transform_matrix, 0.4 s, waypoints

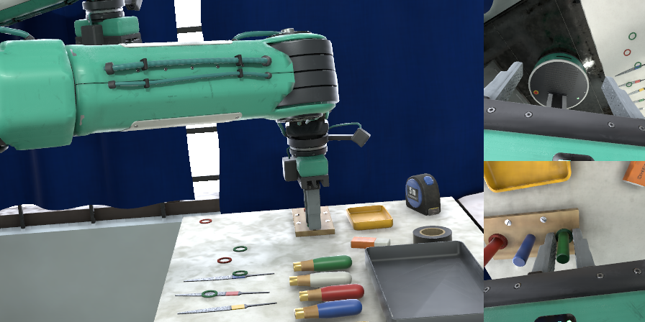R 749 -235 24, 1 0 -100, -77 -64 -1, 23. L 587 50 275, 0 0 -100, 0 -100 0, 110. Camera -387 -956 466, 77 59 -24, 59 -80 -8
right matrix: 0.643 -0.766 0.010 0.749 -0.766 -0.643 0.004 -0.235 0.003 -0.010 -1.000 0.024; gripper: 0.023
left matrix: 1.000 0.000 -0.002 0.587 0.000 -1.000 0.001 0.050 -0.002 -0.001 -1.000 0.275; gripper: 0.110

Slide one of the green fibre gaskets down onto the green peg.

right matrix: 0.643 -0.766 0.010 0.749 -0.766 -0.643 0.004 -0.235 0.003 -0.010 -1.000 0.022; gripper: 0.033
left matrix: 1.000 0.000 -0.001 0.587 0.000 -1.000 0.001 0.050 -0.001 -0.001 -1.000 0.275
